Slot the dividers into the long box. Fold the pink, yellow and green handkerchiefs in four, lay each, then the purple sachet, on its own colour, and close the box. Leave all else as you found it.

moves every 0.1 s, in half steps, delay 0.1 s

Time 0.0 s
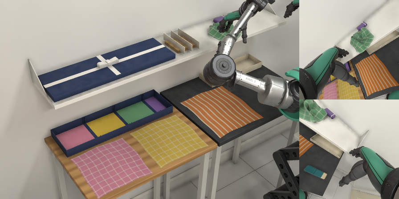C537 R671742719500600500445500583097t515488623i521606624m504606625r487607622l472604602e759735701 L591733667499600500556501417096t515512623i521394624m504394625r487393622l472396602e564721581

hold
B500501500
B500504500
B500509500
B500514500
B499518500
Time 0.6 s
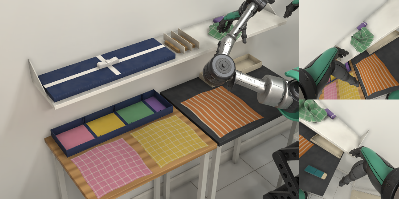C537 R669742717500600500445500583097t515488623i521606624m504606625r487607622l472604602e756735699 L589733665499600500556501417096t515512623i521394624m504394625r487393622l472396602e561721579

B499523500
B499527500
B499532500
B499535500
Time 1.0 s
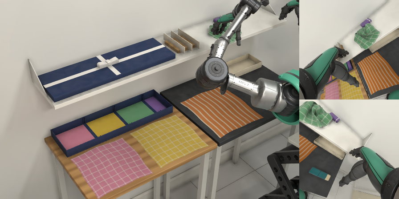C537 R660742711500600500445500583097t515488623i521606624m504606625r487607622l472604602e748735693 L581733659499600500556501417096t515512623i521394624m504394625r487393622l472396602e553721573

B499540500
B499543500
B499547499
R498498498 B499550499
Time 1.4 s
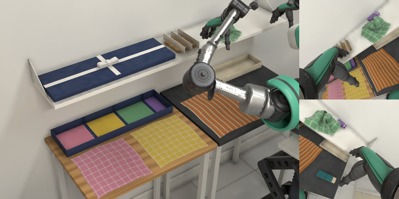C537 R648742702500600500445500583097t515488623i521606624m504606625r487607622l472604602e734735683 L568733651499600500556501417096t515512623i521394624m504394625r487393622l472396602e539721563

B499554500
B498557500
B498560500
B498562500
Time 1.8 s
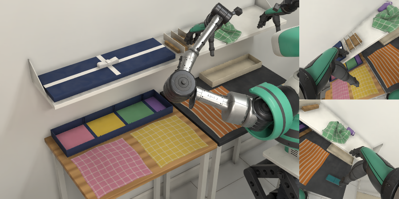C537 R628742688500600500445500583097t515488623i521606624m504606625r487607622l472604602e715735669 L548733636499600500556501417096t515512623i521394624m504394625r487393622l472396602e520721550

B499564500
B498565499
B498567499
B498568500
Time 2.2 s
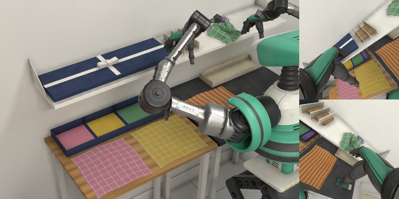C537 R606742672500600500445500583097t515488623i521606624m504606625r487607622l472604602e694735654 L526733621499600500556501417096t515512623i521394624m504394625r487393622l472396602e498721535

B499570500
B498570500
B498570500
B498570500
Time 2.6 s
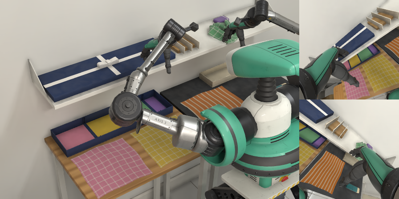C537 R586742658500600500445500583097t515488623i521606624m504606625r487607622l472604602e671735638 L506733606499600500556501417096t515512623i521394624m504394625r487393622l472396602e475721518

B498570500
B498569499
B498568500
B499567500
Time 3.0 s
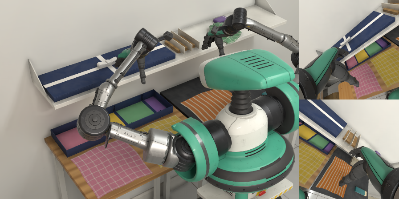C537 R563742641500600500445500584097t515488623i521606624m504606625r487607622l472604602e648735621 L483733590499600500556501417096t515512623i521394624m504394625r487393622l472396602e452721502

B498565500
B498563499
R502500500 L502498500 B498561500
B499559500
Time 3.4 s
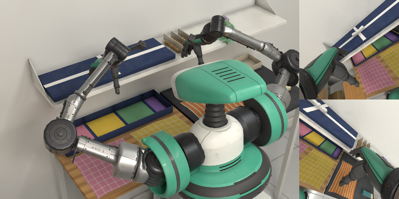C537 R541742626500600500445500584097t515488623i521606624m504606625r487607622l472604602e627735606 L462733575499600500556501417096t515512623i521394624m504394625r487393622l472396602e431721487

B499556500
B499553499
B499549500
B498546500
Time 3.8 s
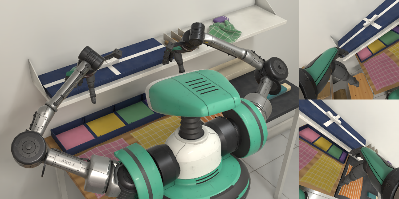C537 R523742613500600500445500584097t515488623i521606624m504606625r487607622l472604602e609735594 L443733562499600500556501417096t515512623i521394624m504394625r487393622l472396602e413721475

B498542500
B499539499
B500535500
B499531500
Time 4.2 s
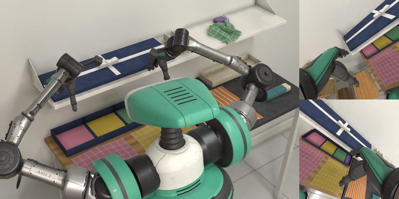C537 R508742602500600500445500584097t515488623i521606624m504606625r487607622l472604602e596735584 L428733551499600501556501417096t515512623i521394624m504394625r487393622l472396602e400721466

B499526500
B499521500
B500516500
B500512500
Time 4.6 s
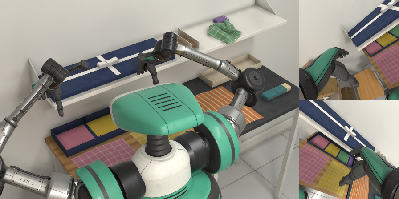C537 R501742597500600500445500584097t515488623i521606624m504606625r487607622l472604602e589735579 L421733546499600501556501417096t515512623i521394624m504394625r487393622l472396602e393721460

B500508500
hold
hold
hold
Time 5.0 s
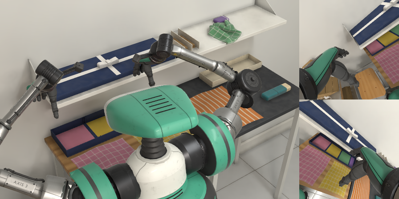C537 R499742596500600500445500584097t515488623i521606624m504606625r487607622l472604602e587735578 L419733545499600500556501417096t515512623i521394624m504394625r487393622l472396602e391721459

hold
hold
hold
hold
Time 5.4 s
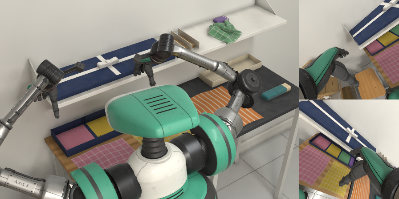C537 R499742596500600500445500584097t515488623i521606624m504606625r487607622l472604602e587735578 L419733545499600500556501417096t515512623i521394624m504394625r487393622l472396602e391721459

Rr500498500
Ri501500500m501500500r500475500l501490505
Ri502500500m502500500r501445484l504460505
Rr502441459l507438483
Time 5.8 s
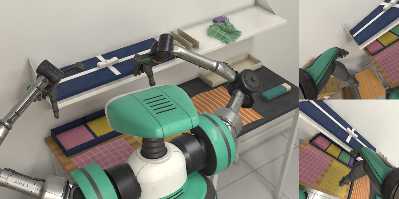C537 R499742596500600500445500584097t515488623i522605624m504606625r487591622l472599605e587735578 L419733545499600500556501417096t515512623i521394624m504394625r487393622l472396602e391721459

Rr502462446l506448457
Ri501500500r501487462l503475456
Rr501498484l500498475
Rr501500496l500501491
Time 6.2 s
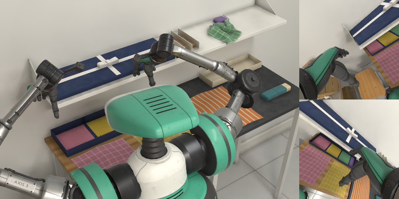C537 R499742596500600500445500584097t515488623i524605624m506606625r490540568l478538564e587735578 L419733545499600500556501417096t515512623i521394624m504394625r487393622l472396602e391721459

Rl500501497
Lr500502501
Rl501500498 Li501500500m501500500r500525500l501510505
Li502500500m502500500r501555484l504540505
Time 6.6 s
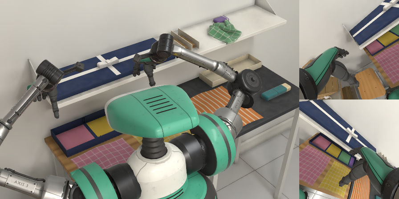C537 R499742596500600500445500584097t515488623i524605624m506606625r490540566l479539560e587735578 L419733545499600500556501417096t515512623i522395624m505394625r487409623l472401605e391721459

Li502500500r502560458l507562484
Lr502538446l506552457
Lr501513462l503525456
Lr501501484l500503473
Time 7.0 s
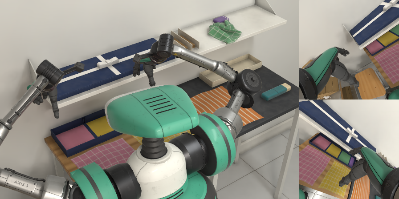C537 R499742596500600500445500584097t515488623i524605624m506606625r491540566l479539559e587735578 L419733545499600500556501417096t515512623i523394624m506394625r490460570l479462570e391721459

Lr501500496l500500493
R502498504500502500500t500503501i500494501m500497500 L500500500t500497501i501506501m500503500l500499496
R511494517500508504500t500509501i500488501m500491500 L496506498502502498500t500491501i501512501m500509500r500500499
R523486536500518506500t500512501i500486501m500488500 L490516497502504496500t500489501i500514501m500512500
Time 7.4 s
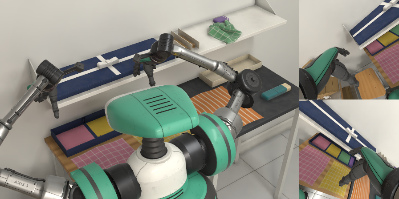C537 R500742599498600500448499586090t515494624i524596626m506600625r491540566l479539559e587735578 L419734545500600501555501417090t515506624i524404626m506400625r490460566l478461560e391721459

R543476565499534512500t500512500i500488500m500488500 L484528495504508494500t500488500i500512500m500512500
R558466590501546516500t500511500i500489500m500488500 L478536494507512492500t500488500i500511500m500512500
R568464605501554518500t500513500i500489500m500488500 L474542494507514492500t500488500i500511500m500512500
R570462609501556520500t500514500i500489500m500488500 L472544494507514490500t500493500i500505500m500511500
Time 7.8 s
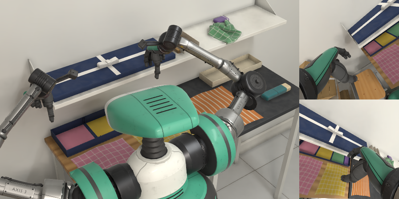C537 R510736614489599501473496596064t515507624i524583626m506587625r491540566l479539559e591736576 L415740544504600504549502413064t515493624i524417626m506413625r490460566l478461560e389728452

R572460612499558520500t500512500i500488500m500488500 L472546494509514491500t500495500i500504500m500505500
R572460614501558520500t500510500i500488500m501488500 L473546492509514491500t500496500m500504500
R570460611501560520500t500509500i500487500m501488500 L473546492509516491500t499500500i500501500m501500500
R570462609501558520500t500509500i500494500m500488500 L472550494507516490500t500491499i500505499m500505499r500500499l501500499
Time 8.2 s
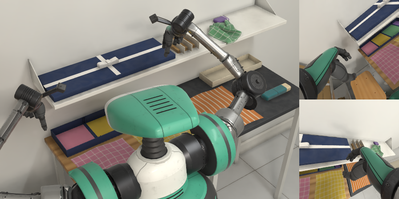C537 R525727640475596507519498598032t515522624i524566626m507570625r491540566l479539559e589735576 L409751543512599509538504408054t515488624i524420626m506420625r490460566l478461560e388735441

R568470607503556518500t500510500i500494500m500495500 L474560498509516491500t500498500i500501500m500501500r499500500l501500500
R564486605505554516500t500509500i500496500m500494500 L480574503511518489500t501493500i500504500m500504500r500500499l501500499
R557506596507552513500t500504500e477490510 L487596511515520487500t500502500i500498500m500499500r500500501l500500501
R552522590507548511500i500498499m500498499 L495616518519524487500m500499500l500501500
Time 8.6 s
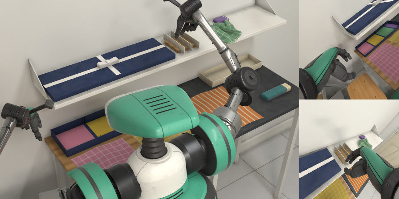C537 R537725661469593519553500585017t515531625i524562626m507563626r491540566l479539559e584733579 L406768545522596515526509404046t515484624i524423625m506422625r490460566l479461560e390742433

R548534586509546509500t500507498i499496498m500496498r500500498l500500499 L500630522521526486500l500500501
R544540583510544507500t500501500i500501500m500499500r499500500l499500500 L500634522521526486500
R542540581510542507500i500501501 L500632524521524486500e497524508
R539536573510538507500r500500501l500500501 L500620522519522487500l500500499
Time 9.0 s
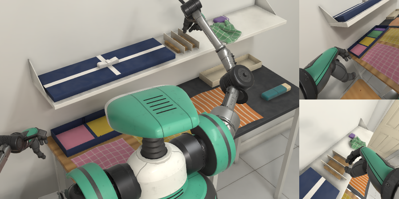C537 R546733678471590533576501565015t515532624i523562626m507562625r490540566l478539559e578733582 L407794550534591523509521403050t515486624i524421625m506421625r490460567l479461560e390748431

R530528556508530505500 L499592518515516491500r500500499
R519516536506520502500 L501562510510510495500
R509508517 L502528504
hold
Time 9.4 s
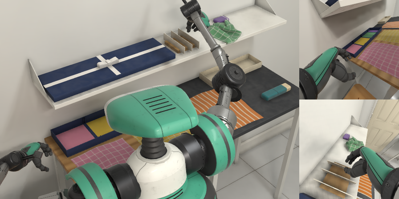C537 R550736685474588538583500556016t515532624i523561626m507562625r490540566l479539560e573733583 L407805552539588526504527404050t515486624i524421625m506421625r490460566l478461559e389752434

L500498500
hold
hold
R498506504
R495516508500502502500
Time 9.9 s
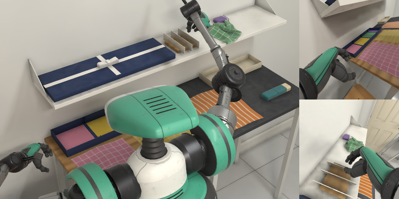C537 R550737686474588539583500556016t515532624i523561626m507562625r490540566l479539560e573733583 L407805552539588526504527404050t515486624i524421625m506421625r490460566l478461559e389752434

R491532511
R489544515
R491546513500500502500
R495534510 L500500500
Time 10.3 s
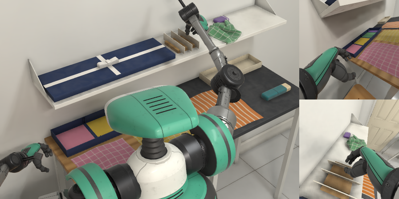C537 R548744688473588539583501555016t515532624i523561626m507562625r490540566l479539560e572736584 L407805552539588526504527404050t515486624i524421625m506421625r490460566l478461559e389752434

R498518504
R500506500
hold
Rt500501500i500498500m500499500
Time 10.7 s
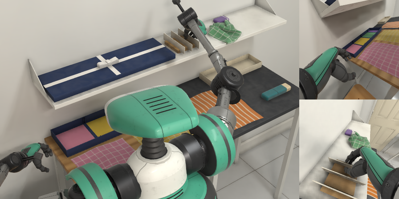C537 R547747689473588539583501555016t515532624i523561626m507562625r490540566l479539560e573737584 L407805552539588526504527404050t515486624i524421625m506421625r490460566l478461559e389752434

Rt500506500i500494500m500495500
Ri500494500
Rt500505500i500493500m500495500
Rt500505500i500493500m500495500
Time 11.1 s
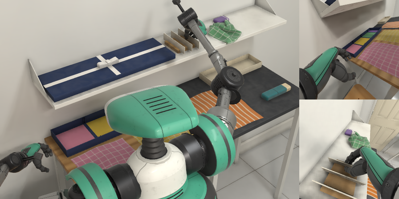C537 R547747689473588539583502555006t515536625i524556626m507557625r490540566l479539560e573737584 L407805552539588526504527404050t515486624i524421625m506421625r490460566l478461559e389752434

Rt500505500m500495500
Rt500501500i500497499m500499500
Rt500506497i499496498m499499498r500500498l500500499
Rt501507497r500500497l501500497
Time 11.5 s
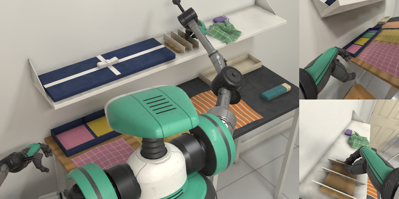C537 R547747689473588539583501555001t515537625i524552626m507554626r490540566l479539560e573737584 L407805552539588526504527404050t515486624i524421625m506421625r490460566l478461559e389752434

Rt501509498i499495499m500497499
Rt501507498r500500497l501500497
Ri499494498r500500497l500500498
Rl500500498
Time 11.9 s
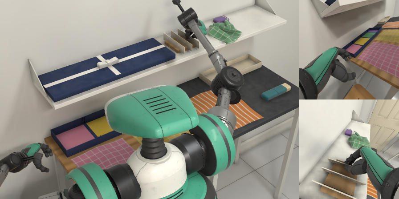C537 R547747689473588539583501555000t515539625i524552626m507554625r490540563l479539556e573737584 L407805552539588526504527404050t515486624i524421625m506421625r490460566l478461559e389752434

hold
R500498500i499498499r500501498l500501498
R500490498
R500478496
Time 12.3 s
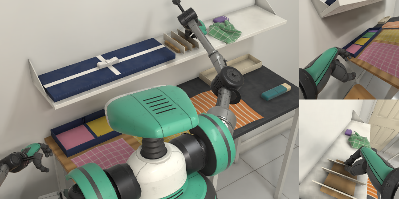C537 R547747689473588539583502555000t515536625i524549625m507553625r491541560l479540554e573737584 L407805552539588526504527404050t515486624i524421625m506421625r490460566l478461559e389752434

R505464486
R510456469
R523460435500500498500
R531470404
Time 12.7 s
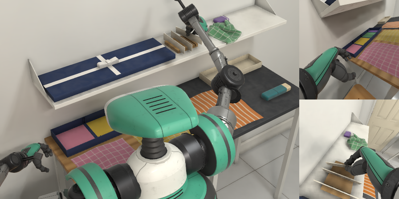C537 R549739682473588539583501555000t514537625i523549625m507554625r491541559l479540554e578735582 L407805552539588526504527404050t515486624i524421625m506421625r490460566l478461559e389752434

R539490377498498498500
R538510362
R537528356
R528544362
